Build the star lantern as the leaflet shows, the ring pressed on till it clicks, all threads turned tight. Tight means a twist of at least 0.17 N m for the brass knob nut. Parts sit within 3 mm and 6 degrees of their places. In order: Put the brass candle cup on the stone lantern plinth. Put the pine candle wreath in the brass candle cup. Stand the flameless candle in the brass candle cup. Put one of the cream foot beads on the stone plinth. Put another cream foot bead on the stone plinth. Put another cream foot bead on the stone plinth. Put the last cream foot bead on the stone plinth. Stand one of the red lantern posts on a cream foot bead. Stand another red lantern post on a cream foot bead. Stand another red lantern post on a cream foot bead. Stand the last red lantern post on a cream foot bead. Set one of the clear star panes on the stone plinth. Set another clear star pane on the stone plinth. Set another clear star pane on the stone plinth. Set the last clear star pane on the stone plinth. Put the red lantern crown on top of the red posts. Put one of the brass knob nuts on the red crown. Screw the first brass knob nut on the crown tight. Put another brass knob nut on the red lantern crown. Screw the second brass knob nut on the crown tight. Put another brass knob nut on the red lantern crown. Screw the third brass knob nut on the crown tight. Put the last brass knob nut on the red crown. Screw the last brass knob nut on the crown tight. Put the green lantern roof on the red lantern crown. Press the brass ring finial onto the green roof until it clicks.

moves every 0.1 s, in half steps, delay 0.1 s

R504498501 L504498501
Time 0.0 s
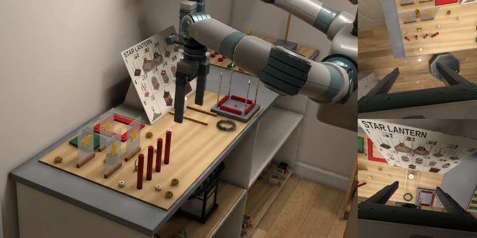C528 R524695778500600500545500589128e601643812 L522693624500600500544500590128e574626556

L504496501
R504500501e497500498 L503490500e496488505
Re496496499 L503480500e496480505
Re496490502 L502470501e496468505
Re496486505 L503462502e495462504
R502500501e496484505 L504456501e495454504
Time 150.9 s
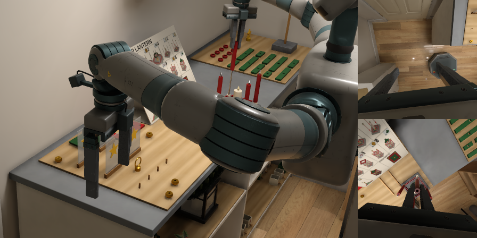C528 R572707799500600501595500531017e635647741 L477673501500600500537500593128e534605437

R501588498
R501586498
R501584498
R501574498
R501564498
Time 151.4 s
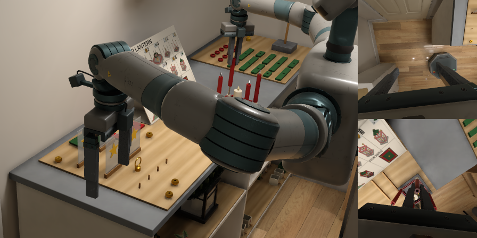C528 R572725799500600501595500531017e635652741 L477673501500600500537500593128e534605437

R501546498500500500500
R502530497
R502516497
hold
hold
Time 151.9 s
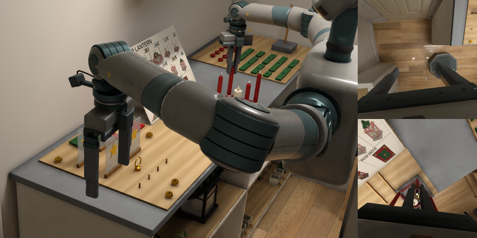C528 R572732799500600501595500531017e634654741 L477673501500600500537500593128e534605437

hold
hold
R501498498500500500510
R501498498500500500509
hold
hold
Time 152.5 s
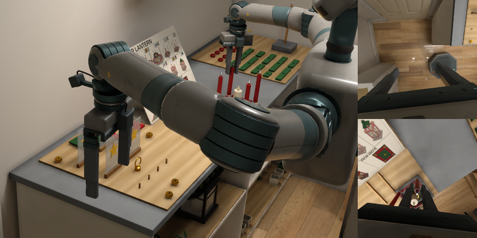C528 R572732799500600501595500531026e635654741 L477673501500600500537500593128e534605437

R501480498
R501452498
R498416493
R491386483500502500500
R470392457500508500500
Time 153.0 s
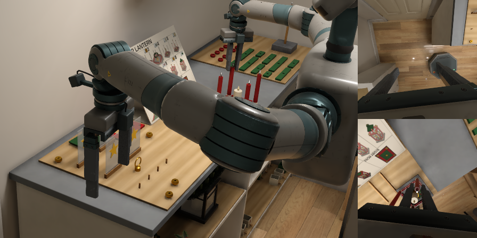C528 R572724799499600501595500531026e636651741 L477673501500600500537500593128e534605437

R443430420500514500500
R421474390498520499500e489492501
R409500373498522499500
R404508367498524499500
R403510364499524502500
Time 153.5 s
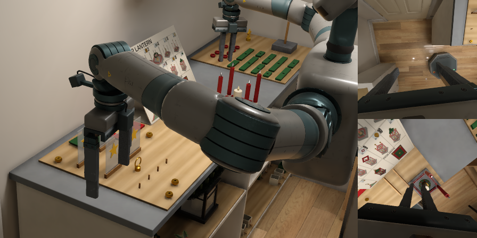C528 R558713781500600501598500520026e633649741 L477673501500600500537500593128e534605437

R405510365499524502500
R405510365499524502500
R404510367497524500500
R404510367497524500500e414508496
R404510367497524500500e407504493
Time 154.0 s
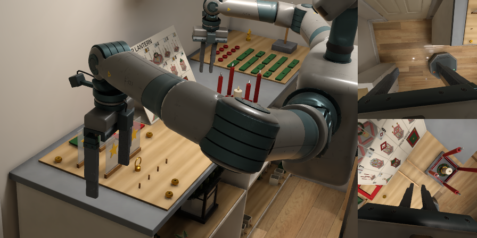C528 R538716753500600501600500503026e620651741 L477673501500600500537500593128e534605437

R404510367499524502500
R404508367499522502500
R405508368500522500500
R405510368500524500500
R405510368499524502500
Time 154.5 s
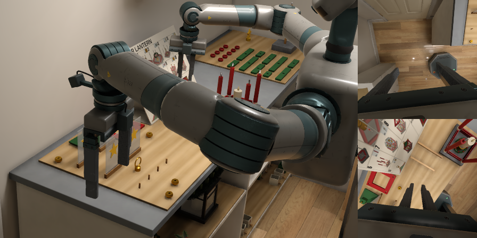C528 R517718726500600501599500486026e599653738 L477673501500600500537500593128e534605437

R405510368499524502500
R405510368499524502500e378508451
R405510368499524502500
R405508368499524502500
R407508372499522502500
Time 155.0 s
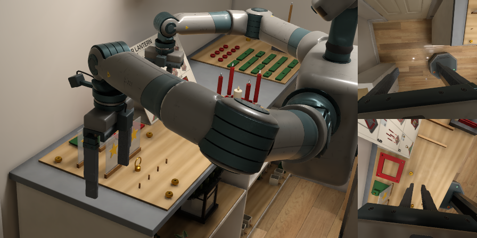C528 R497721699500600501595500469026e574655728 L477673501500600500537500593128e534605437

R411508377499522502500
R423508394499520502500
R441506419499516502500
R463502446
hold
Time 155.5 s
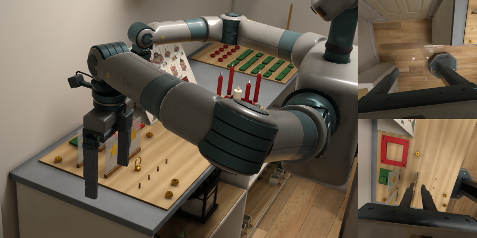C528 R480723677501600500590500456026e555657715 L477673500500600500537500593128e534605437

hold
hold
R502498501500500500500
hold
hold
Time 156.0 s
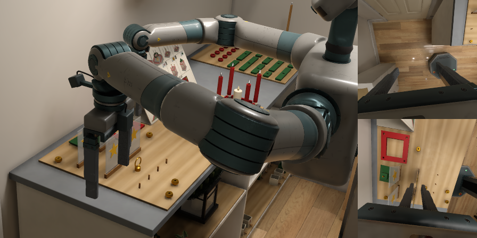C528 R479723674500600500589500455026e554657714 L477673501500600500537500593128e534605437

hold
hold
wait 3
R505500504
hold
hold
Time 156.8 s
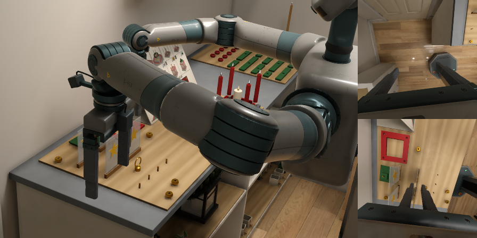C528 R479723675500600500589500455026e554657714 L477673500500600500537500593128e534605437

hold
R503498502
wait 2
R505516506
R507534511499502502500
R509552512
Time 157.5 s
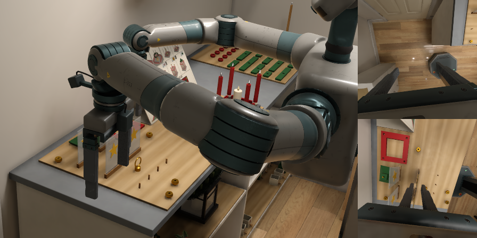C528 R479725675500600500589500455026e555658714 L477673500500600500537500593128e534605437

R508558509
R506556505
R504548501
R503538500502500501500
R502526501
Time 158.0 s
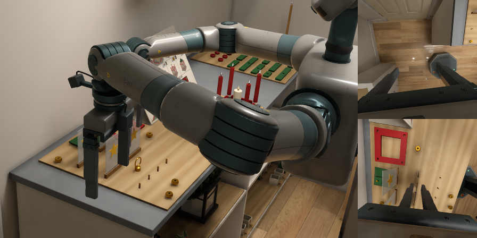C528 R480736676500600500589500454026e556664714 L477673500500600500537500593128e534605437

hold
hold
hold
R503500500500500500474
hold
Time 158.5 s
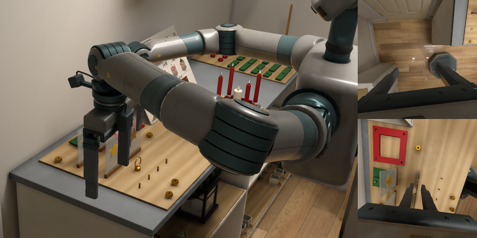C528 R480738676500600500589500454014e556665714 L477673500500600500537500593128e534605437

hold
R502498501
hold
hold
R502474501
R502450504
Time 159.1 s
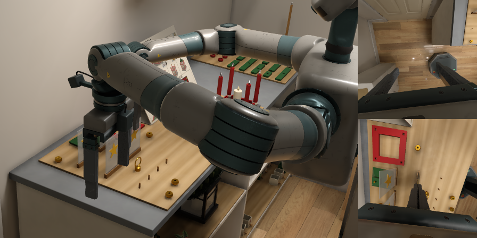C528 R480738676500600500589500454001e556665714 L477673500500600500537500593128e534605437

R509428515
R518428532
R540446569
R563470605
R578486634
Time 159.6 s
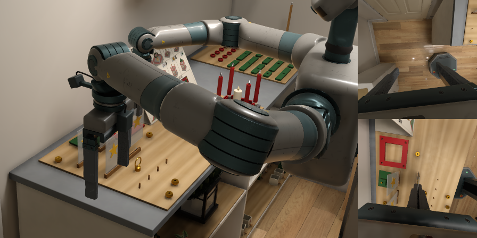C528 R485726685500600501589501454001e563658720 L477673500500600500537500593128e534605437

R584494646
R585496648e607486561
R585498648
R585496648
R585496648
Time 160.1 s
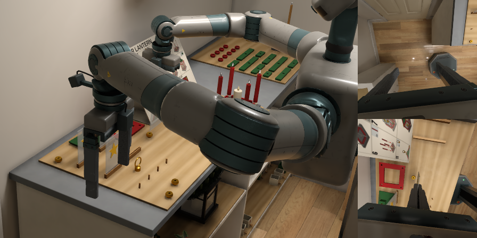C528 R502725715499600500589500454001e585656733 L477673501500600500537500593128e534605436

R587496649
R587498649
R585498648
R585498648
R585496648
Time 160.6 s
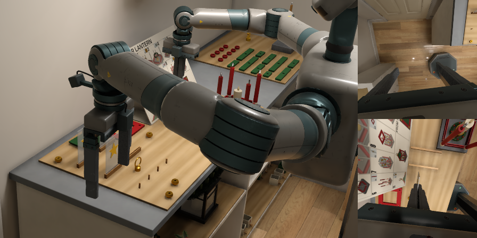C528 R519725746500600500589500454001e604655739 L477673501500600500537500593128e534605437

R588496647
R591494644
R593494641
R601492637e539490505
R610492626e545484504
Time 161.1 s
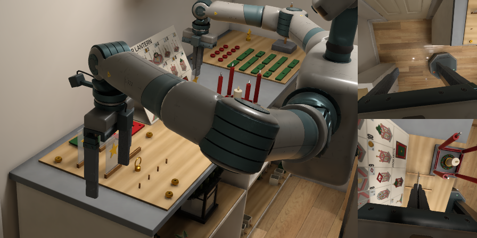C528 R537724776500600499589500454001e615654741 L477673501500600500537500593128e534605437

R624486591e573484504
R635484552
R622490509
R599502483
R560514478
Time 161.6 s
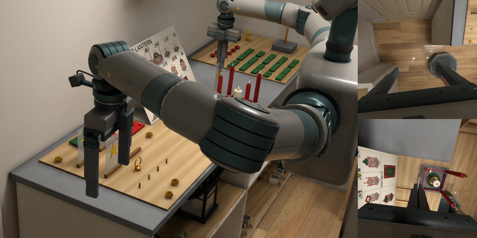C528 R562723787499600501589501454001e634651741 L478673501500600500537500593128e534605437

R529520485
R508520493
R501516498
R501510498500498500500
hold
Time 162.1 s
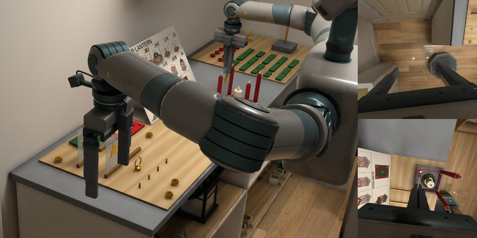C528 R565727786500600500589500455001e638652741 L477673501500600500537500593128e533605437

hold
hold
hold
hold
hold
